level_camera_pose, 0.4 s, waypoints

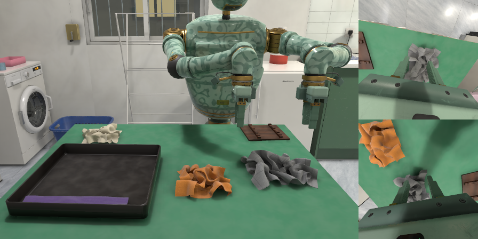R 196 332 853, -2 99 -13, 7 13 99, 46. L 415 328 826, -1 99 -14, -7 -14 -99, 46. Base. Camera 479, 0 36 93, 100 1 0
R549583463498599487507513599046 L604582456499599486493486401046 B500500500

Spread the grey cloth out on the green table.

R550584463498599486515514598051 L604584456498599487485487402046
